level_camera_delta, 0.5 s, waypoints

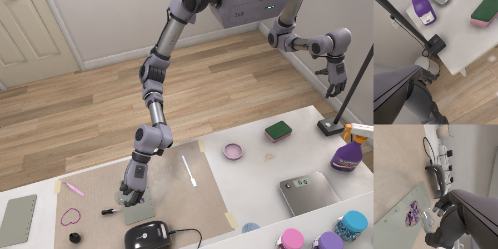R -286 831 413, -65 74 -18, 26 0 -96, 48, tips 14 15 124, 23 79 125, 5 78 125, -12 43 56, -28 41 51. L 537 807 892, -3 89 46, -32 -45 83, 96, tips 15 12 123, 26 -105 124, 5 -106 125, -16 -106 122, -40 -102 103. Base. Camera 886, -7 75 65, 100 9 0

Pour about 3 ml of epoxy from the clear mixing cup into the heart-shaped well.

R498490500509500469485t502522496i499489499m500489497r500500500l500500500 L500500500 B500500500
